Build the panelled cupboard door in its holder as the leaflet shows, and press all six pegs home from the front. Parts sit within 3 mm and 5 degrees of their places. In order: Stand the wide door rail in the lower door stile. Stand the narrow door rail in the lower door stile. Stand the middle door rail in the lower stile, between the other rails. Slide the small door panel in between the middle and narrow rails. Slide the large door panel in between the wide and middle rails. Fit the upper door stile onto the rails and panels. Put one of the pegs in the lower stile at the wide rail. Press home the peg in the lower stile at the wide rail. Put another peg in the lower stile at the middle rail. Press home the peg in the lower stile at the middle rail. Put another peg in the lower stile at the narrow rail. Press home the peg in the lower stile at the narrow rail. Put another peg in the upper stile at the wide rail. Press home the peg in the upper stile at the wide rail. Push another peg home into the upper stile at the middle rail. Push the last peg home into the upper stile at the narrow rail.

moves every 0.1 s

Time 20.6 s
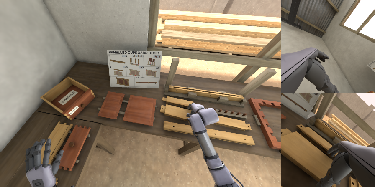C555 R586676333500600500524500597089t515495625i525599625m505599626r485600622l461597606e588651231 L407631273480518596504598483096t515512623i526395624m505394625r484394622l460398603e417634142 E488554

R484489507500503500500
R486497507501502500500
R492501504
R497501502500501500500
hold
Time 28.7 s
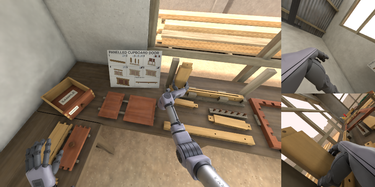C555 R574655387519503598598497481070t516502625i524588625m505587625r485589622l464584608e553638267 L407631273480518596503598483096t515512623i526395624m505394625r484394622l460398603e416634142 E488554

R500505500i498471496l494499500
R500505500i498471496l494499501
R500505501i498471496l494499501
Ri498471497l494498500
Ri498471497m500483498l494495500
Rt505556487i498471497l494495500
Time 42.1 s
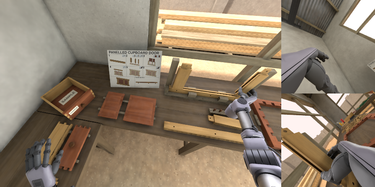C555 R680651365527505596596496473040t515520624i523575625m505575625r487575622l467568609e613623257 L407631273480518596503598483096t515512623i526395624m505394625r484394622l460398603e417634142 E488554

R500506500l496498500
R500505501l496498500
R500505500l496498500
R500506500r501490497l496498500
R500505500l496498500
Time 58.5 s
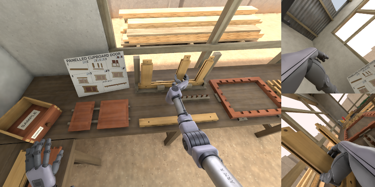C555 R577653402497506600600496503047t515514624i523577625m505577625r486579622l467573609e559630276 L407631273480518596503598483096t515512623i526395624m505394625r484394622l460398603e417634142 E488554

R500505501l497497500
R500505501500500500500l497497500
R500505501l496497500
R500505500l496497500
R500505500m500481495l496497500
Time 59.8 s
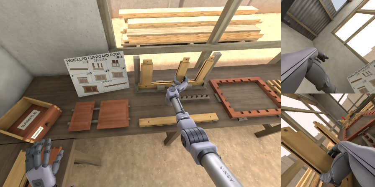C555 R577657402497506600600496503047t516514624i523577625m505577626r486579622l467572609e557626279 L407631273480518596503598483096t515512623i526395624m505394625r484394622l460398603e416634142 E488554

Rt501514498i500492499m500495499r500497500l499499500
Rt500499500i500500501m500501500r500501500l500501500
Ri500501500
Rm500502500r500501500l500502500
Rt500501500i500500499r500501500
Rt501498500i500502500m500503500r500503500l499504500
Rt500494500i501506500m500506500r499507499l498509500
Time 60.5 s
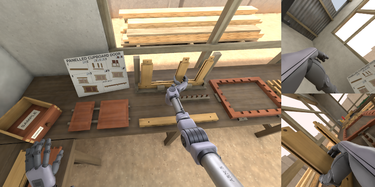C555 R577657402497506600600496503053t515511624i524580625m505579626r486581622l466574609e557626279 L407631273480518596503598483096t515512623i526395624m505394625r484394622l460398603e417634142 E488554

Rt500492500i501510500m500509500r499509499l497513500
Rt499492500i501511500m500510500r499509500l497512500
Rt500493500i501510500m500510499r499509500l498508500
Ri500505500r500505500
Rt500498500i500501500m500503500r500501500l499503499
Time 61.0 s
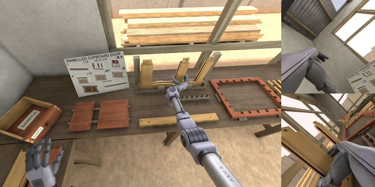C555 R577657402497506600600496503077t515501624i525594625m505592625r485594622l463590609e557626279 L407631273480518596503598483096t515512623i526395624m505394625r484394622l460398603e417634142 E488554

Ri500499500
hold
R501501497
R501501494
R502500489
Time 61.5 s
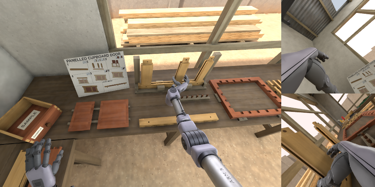C555 R577657401497506600600496503079t515500624i525593625m505594625r485594622l463592608e558629277 L407631273480518596503598483096t515512623i526395624m505394625r484394622l460398603e416634142 E488554

R502500486
R502500482
R501500479
R501500478
R501500481
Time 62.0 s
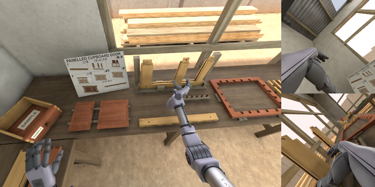C555 R578657390497506600600496503079t515500624i525593625m505594625r485594622l463592608e563641264 L407631273480518596503598483096t515512623i526395624m505394625r484394622l460398603e416634142 E488554

R501499489
hold
hold
hold
E501500
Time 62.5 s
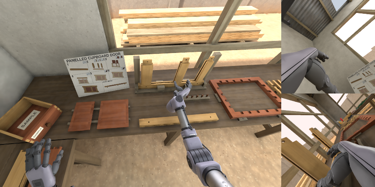C555 R578657389497506600600496503079t515500624i525593625m505594625r485594622l463592608e565643261 L407631273480518596503598483096t515512623i526395624m505394625r484394622l460398603e416634142 E488554

E514500
R500500500 E530500
E539500
E531500
hold
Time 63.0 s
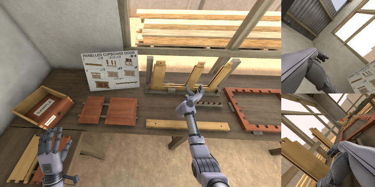C555 R599657376511506599599496489079t515500624i525593625m505594625r485594622l463592608e568643252 L414631285494518598501598482096t515512623i526395624m505394625r484394622l460398603e405634154 E496554

hold
hold
hold
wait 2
R503498491500499496500 L498504503t500499501i500501501m500502500r500502500l500501501
R505496481500498492500 L496508505499499500500t500495501i500505501m500505500r500505500l501504502
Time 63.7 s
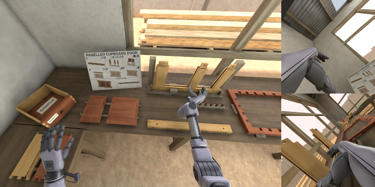C555 R602657372512506599599492489079t515500624i525593625m505594625r485594622l463592608e569644249 L414632287495518598501598482096t515511623i526396625m505395625r484395622l460399604e404634156 E497554

R502498471500496491500 L496512506499498501500t500492501i499508501m500508500r501508500l501506503
R496498465500494492500 L495514508498498501500t500490501i499509500m500510500r501510500l502507503
R491495460501493490500 L495516510498498500500t500490500i500506499m500511500r501511500l501506503
R489490456501492486500 L494518511498498500500t500489500m500511500r501511500l501506502
R490487453500492481500 L494521513498497500500t500489500i500504499m500511500r501510500l501507502
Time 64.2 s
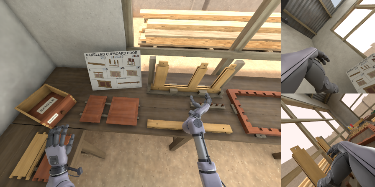C555 R598653352501505600596471500079t515500624i525593625m505594625r485594622l463592608e575653226 L411641293491521597501598479071t515495624i525409626m505411625r485411622l463409608e412641160 E497554

R492484452499493477500 L495523514497497500500t500489500i499507499m500511500r501510500l502508502
R491483453499494474500 L496525516497497499500t500489500i499509500m500511500r501511500l502509501
R490482454499494472500 L497526517497497499500t500489500i499510500m500511500r501511500l502510500
R490483457499495471500 L498525516497497499500t500490500i499510500m500511500r501511500l502510500
R490483457498496470500 L500525517497497499500t500492500i499511500m500505500r500505500l502510500
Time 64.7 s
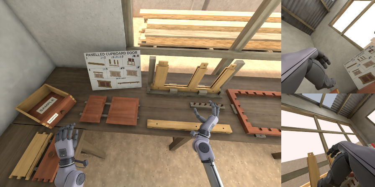C555 R592644327495510599570429511079t515500624i525593625m505594625r485594622l463592608e584653198 L409654301487526596503597474039t515479625i523423625m505428625r487428622l466424609e423649169 E497554

R488483457498496470500 L501525517497497499500t500498500i500505500m500504500r500504500l501505500
R488483458499496471500 L503524516497498499500t500498500i500505500l501504500
R487484462499496473500 L504522515497498499500t500496499
R486485465500497476500 L505521515497499499500t501482496i499510498m500505499
R487487469500497479500 L505519514497499499500t500499500i500501500m500501500
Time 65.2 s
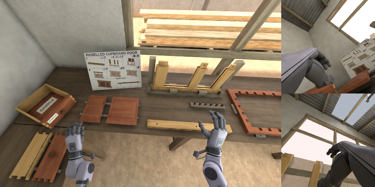C555 R585636306495516599527405517079t515500624i525593625m505594625r485594622l463592608e594644176 L411667310484531594506595469020t516468623i522433625m505433625r487430622l467429609e433655179 E497554

R487488472500497481500 L505518513497499499500i500499500m500499500
R490490477501498484500 L505515511497500500500t499509502i500497501
R491492481501498487500 L505514510
R492493485501498490500 L504513509498500500500
R494494490501498493500 L505512508
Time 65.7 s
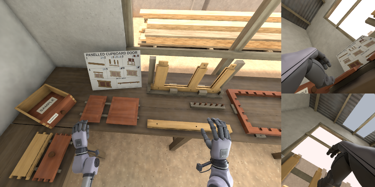C555 R580632295496517598502401517079t515500624i525593625m505594625r485594622l463592608e599636165 L413675315484535592506594465030t515476625i522431626m505430625r487430622l467430609e438657187 E497554

R497497494 L504511508498501500500
L503509507498501500500
R500500501500500500500 L502507505
L503506504499500500500
hold
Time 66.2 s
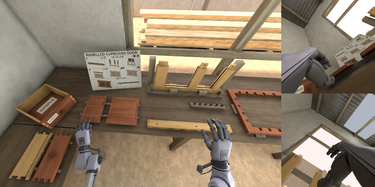C555 R579631294496517598499401517079t515500624i525593625m505594625r485594622l463592608e600635164 L415679318485537592506593463030t515476625i522431626m505430625r487430622l467430609e439657191 E497554

hold
hold
hold
L498501508
L496501516500501500500
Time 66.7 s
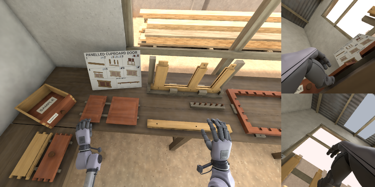C555 R579631294496517598500401517079t515500624i525593625m505594625r485594622l463592608e600635165 L415679320485537592506593463030t515476625i522431626m505430625r487430622l467430609e439657193 E497554

L496500521
L496501520
L497501517
L498501513
L499501508
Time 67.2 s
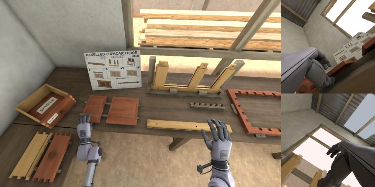C555 R579631294496517598500401517079t515500624i525593625m505594625r485594622l463592608e600635164 L413680329486537592506593463031t515477625i522431626m505430625r487430622l467430609e438657203 E497554

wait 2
Lt500498499
Li500502500m500502500r500502500l500502500
Lt500498500i499506500m500505500r500505500l501505500
Lt501500500r500505500
Li499506500m500505500r500505500l501505500
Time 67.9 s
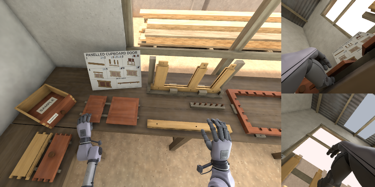C555 R579631294496517598500401517079t515500624i525593625m505594625r485594622l463592608e600635164 L413680330486537592506593463028t515477624i522434626m505434625r487433622l468433610e438657203 E497554

Li499506500m500505500r500505500l501505500
Lt500499500i499506500m500505500r500505500l501506500
Li499506500m500505500r500505500l501506500
Li499506500m500505500r500505500l501506500
Li499507500m500505500r500505500l501506500
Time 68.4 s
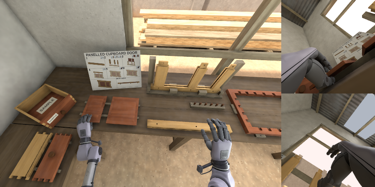C555 R579631294496517598500401517079t515500624i525593625m505594625r485594622l463592608e600635164 L413680329486537592506593463019t515477625i521444626m505442625r488442622l470442610e438657203 E497554

Lm500505500r500506500l501506500
Li500502499m500505500r500506500
Lt501488498i499509497m500502499r501506500l501504500
Lt503468490i498518492m500506496r501506500l501505500
Lt506452477i498527486m500511493
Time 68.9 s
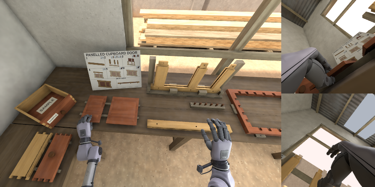C555 R579631294496517598500401517079t515500624i525593625m505594625r485594622l463592608e600635164 L413680329486537592506593464014t515476624i521448626m505447625r489449623l471449610e438657203 E497554

L500500501t507448472i498530483m500512493r501509496
L500494503498501502500t507450473r501511495
L500486506497502504500t507451474r501511494
R500500500 L500477510493504505500i497532482
L501470515490506505500
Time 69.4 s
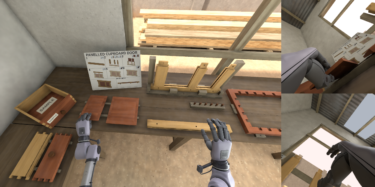C555 R579631294496517598500401517079t515500624i525593625m505594625r485594622l463592608e600635164 L413674332486539591500592460011t515473624i521447626m505448624r489451622l472452610e436657203 E497554

L503464519486506505500
L503463522484505505500
L502464523483502504500
L500470522482498503500
L500472524481495502500
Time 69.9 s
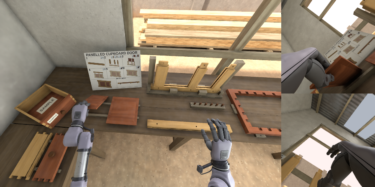C555 R579631294496517598500401517079t515500624i525593625m505594625r485594622l463592608e600635164 L414657342486563576490576435009t515472624i521448626m505449624r489452622l472452610e433656212 E497554

L501475525481495502500m500509495r501508496
L502477528481496502500
L502478529480497502500
L503480531479498501500
L503481532480499501500
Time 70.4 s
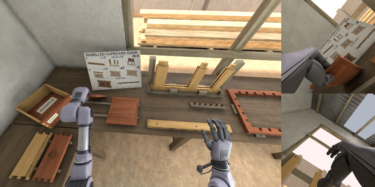C555 R579631294496517598500401517079t515500624i525593625m505594625r485594622l463592608e600635164 L415646356480585548492548413009t515472624i521448626m505449624r489452622l472452610e438647239 E497554

L503481533480499502500
L503480532480500502500
L503475529480501501500
L503470524480501502500
L502465509483500502500t506454475i497532482m500508496l500503498
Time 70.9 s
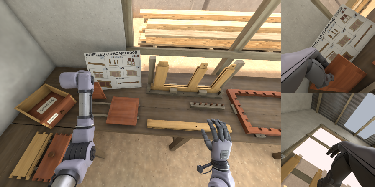C555 R579631294496517598500401517079t515500624i525593625m505594625r485594622l463592608e600635164 L416635371477596514491512401008t515471623i521448626m505449624r489452622l472452610e441622268 E497554

L502463492487499501500
L502468474492499501500
L502474463496500501500t506455475i497533481r501508495l500501500
L503479461l499500500
L502481464
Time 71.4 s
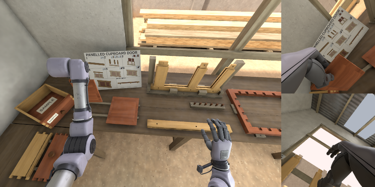C555 R579631294496517598500401517079t515500624i525593625m505594625r485594622l463592608e600635164 L418620357475597500492498400008t515471623i521447626m505449624r489452621l472453609e442619271 E497554

L502484470501500499500
L501487474
L501490479501500500500
L501493485
L501495492
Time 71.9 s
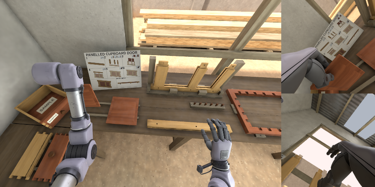C555 R579631294496517598500401517079t515500624i525593625m505594625r485594622l463592608e600635164 L418614344476597502492500400008t515471623i521447626m505449624r489452621l472453609e442624267 E497554

hold
hold
hold
hold
hold
B501496498
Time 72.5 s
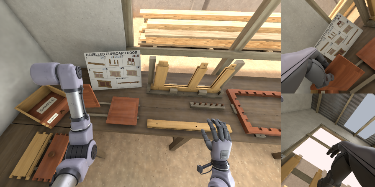C555 R579631294496517598500401517079t515500624i525593625m505594625r485594622l463592608e600635164 L418613343476597502492500400008t515471623i521447626m505449624r489452621l472453609e442624267 E497554

B502489493
B503481487
B503474481
B500467476
B497460472
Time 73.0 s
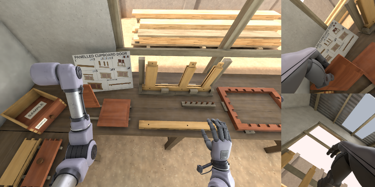C555 R579631294496517598500401517079t515500624i525593625m505594625r485594622l463592608e600635164 L418613343476597502492500400008t515471623i521447626m505449624r489452621l472453609e442624267 E497554

B496454468
B497448463
B498442459
B500438457
B503433455
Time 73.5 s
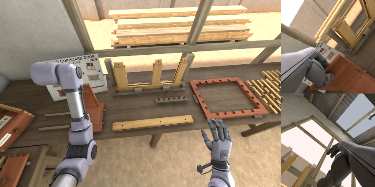C555 R579631294496517598500401517079t515500624i525593625m505594625r485594622l463592608e600635164 L418613343476597502492500400008t515471623i521447626m505449624r489452621l472453609e442624267 E497554

Li497534480m500507496r501507496l499500500 B505431453
B507429452
B509430452
B511430451
B511430451
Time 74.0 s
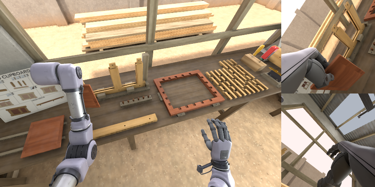C555 R579631294496517598500401517079t515500624i525593625m505594625r485594622l463592608e600635164 L418613343476597502492500400008t515471623i521447626m505449624r489452621l472452609e442624267 E497554

B511431453
B510435455
B510438457
B509443460
B509446463
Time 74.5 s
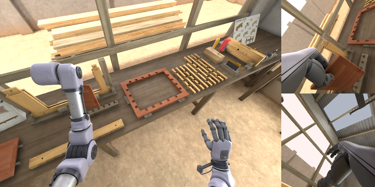C555 R579631294496517598500401517079t515500624i525593625m505594625r485594622l463592608e600635164 L418613343475597502492500400008t515471623i521447626m505449624r489452621l472452609e442624267 E497554

B508453467
B507458471
B506466476
B505473481
Lt505456476m500506497r500507497l500501500 B504480486
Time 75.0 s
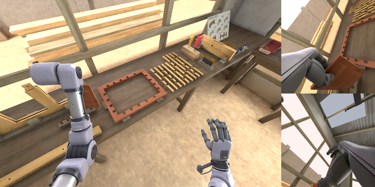C555 R579631294496517598500401517079t515500624i525593625m505594625r485594622l463592608e600635164 L418614343476597502492500400008t515471623i521447626m505449624r489452621l472452609e442624267 E497554

B502488492
hold
hold
L498499500r501508496l500502499
hold
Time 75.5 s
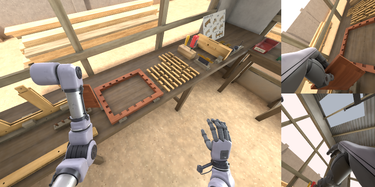C555 R579631294496517598500401517079t515500624i525593625m505594625r485594622l463592608e600635164 L418613343476597502492500400008t515470623i521447626m505449624r489452621l472452609e442624267 E497554

hold
hold
hold
L492492505498498501500
L484485509497495502500
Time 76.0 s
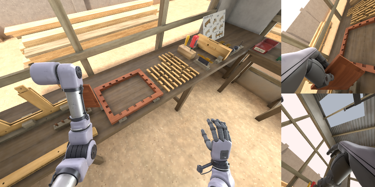C555 R579631294496517598500401517079t515500624i525593625m505594625r485594622l463592608e600635164 L417613344475597501493499400008t515470623i521447626m505449624r489452621l472453608e441623268 E497554

L477477513496492503500
L472473514495491503500
L468467514495490503500
L464463513495488503500
L460458513496487503500
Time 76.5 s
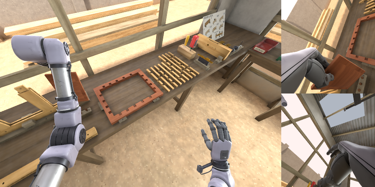C555 R579631294496517598500401517079t515500624i525593625m505594625r485594622l463592608e600635164 L402598350472595487510490401008t515470623i521447626m505449624r489452621l472453608e434603278 E497554

L458456511497487502500
L459456508498488501500
L459456505499489501500
L462458503501490501500
L465462502504492501500
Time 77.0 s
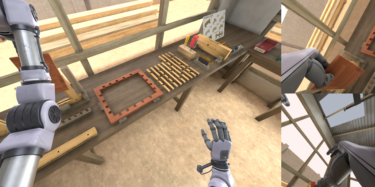C555 R579631294496517598500401517079t515500624i525593625m505594625r485594622l463592608e600635164 L380576354474594478532486406008t515470623i521447626m505449624r489452621l472453608e425572283 E497554

L468465501505493501500
L470469501506493500500
L473475502507494500500
L476481503507495501500
L480489504507497501500
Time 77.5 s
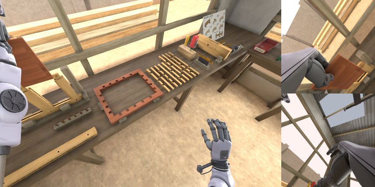C555 R579631294496517598500401517079t515500624i525593625m505594625r485594622l463592608e600635164 L365562355477596485543496410008t515470623i521447626m505449624r489452621l472453608e419551278 E497554

L483494505506497500500t506456476i497535479m500505498l499501500
L488500505504498499500
L493500504503499499500
L497501503l499502499
L499499501501500500500
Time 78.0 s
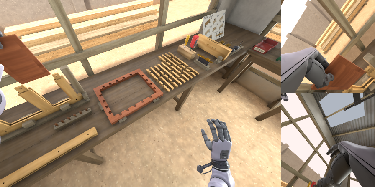C555 R579631294496517598500401517079t515500624i525593625m505594625r485594622l463592608e600635164 L359561357478597491546502411008t515470623i521447626m505449625r489452621l472453608e417543275 E497554

Ll499501499
Ll499501500
L500499500l499500500
L499501500l499500500
L499502501l499501500
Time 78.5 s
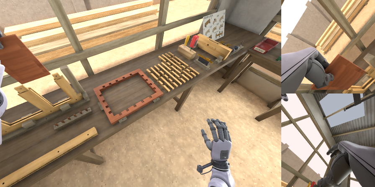C555 R579631294496517598500401517079t515500624i525593625m505594625r485594622l463592608e600635164 L359561357478597491546502411008t515470623i521447626m505449625r489452621l472452608e417545276 E497554

L499503501500499500500l499501500
L499503500l499501499
L500504500r501508495l499502499
L500504500l499501500
L500504500l499500500
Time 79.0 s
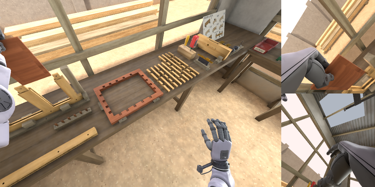C555 R579631294496517598500401517079t515500624i525593625m505594625r485594622l463592608e600635164 L359564358478597491546502411008t515470623i521447626m505449625r489452621l472453608e416549277 E497554

L500504500l499501500
L500504500l499501500
L500504500l499501500
L500504500r501507496l499501499
L500504500t506456477l499502499
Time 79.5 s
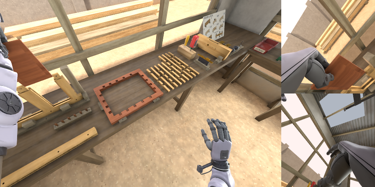C555 R579631294496517598500401517079t515500624i525593625m505594625r485594622l463592608e600635164 L359567358478597491546502411008t515470623i521447626m505449625r489452621l472453608e416555278 E497554

L499504500l499501500
L499504500l498500500
L500504500l499501500
L500504500l499501500
L500505500t506457477l499501500
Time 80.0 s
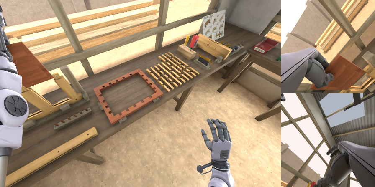C555 R579631294496517598500401517079t515500624i525593625m505594625r485594622l463592608e600635164 L358570358478597491546502411007t515470623i521447626m505449625r489452621l472452608e416559279 E497554

L500504500l499502499
Ll499502499
L500500500l499501500
Ll498500500
Ll499501500
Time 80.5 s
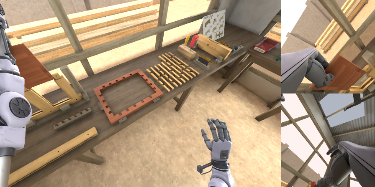C555 R579631294496517598500401517079t515500624i525593625m505594625r485594622l463592608e600635164 L358571358479597491546502411007t515470623i521447626m505449625r489452621l472452608e415561279 E497554

Ll499502499
L500499500l499501499
L500500500l499501500
L500502500l498500500
L500504500l498500500
L500505500l499501500
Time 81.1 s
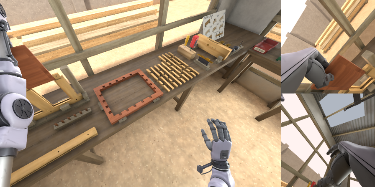C555 R579631294496517598500401517079t515500624i525593625m505594625r485594622l463592608e600635164 L359573358479597491546502411007t515470623i521447626m505449625r489452621l472452608e415563279 E497554

L500505500l498501500
L500504500l498501500
L500503500l499501499
L500502500i497535478l499501500
Ll498501500
